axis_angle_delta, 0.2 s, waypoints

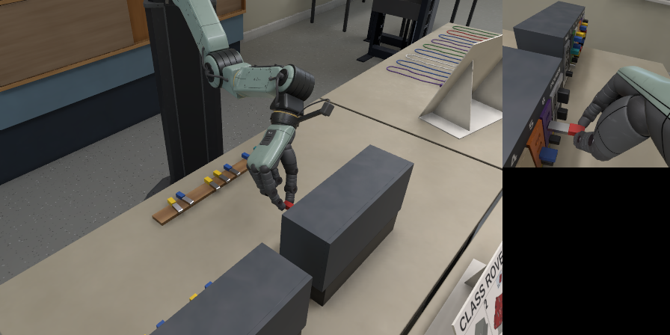R 811 235 145, 35 23 -91, 53 -85 -1, 1, tips 19 42 148, 23 68 150, 8 54 75, -14 52 67. Base. Camera 1484 90 754, -79 9 -60, 11 99 0

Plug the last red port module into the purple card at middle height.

position: 0.3 0.3 0.0; rotation: -0.50 -0.28 0.82 0.8; gripper: 0.0; thumb: 0.4 1.8 -0.6; index: 0.2 -1.7 -0.7; middle: 0.0 0.0 0.0; ring: 0.0 -0.1 0.0
base: 0.0 0.0 0.0
